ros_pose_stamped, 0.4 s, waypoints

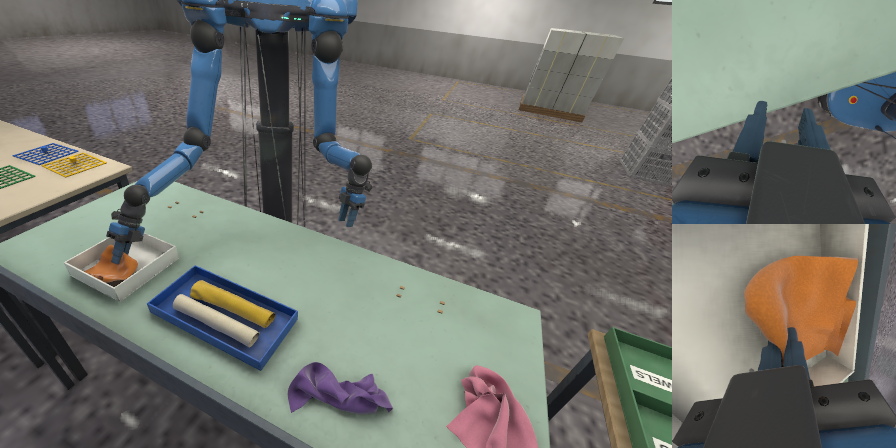R 583 -481 38, 50 -29 -82, 70 -42 57, 7. L 443 297 111, 17 -17 -97, -86 -51 -6, 39. Base. Camera 1455 113 824, -81 12 -58, 9 99 8
right_pose: {position: {x: 0.5828, y: -0.4809, z: 0.0379}, orientation: {x: 0.829, y: 0.473, z: 0.151, w: 0.260}}
right_gripper: {position: 0.0069}
left_pose: {position: {x: 0.4434, y: 0.2970, z: 0.1112}, orientation: {x: 0.860, y: -0.496, z: 0.118, w: 0.031}}
left_gripper: {position: 0.0387}
base: {forward: 0.0000, left: 0.0000, turn_left: 0.000}

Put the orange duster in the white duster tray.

right_pose: {position: {x: 0.5588, y: -0.4687, z: 0.0329}, orientation: {x: 0.828, y: 0.472, z: 0.152, w: 0.260}}
right_gripper: {position: 0.0051}
left_pose: {position: {x: 0.4435, y: 0.2973, z: 0.1112}, orientation: {x: 0.860, y: -0.496, z: 0.118, w: 0.031}}
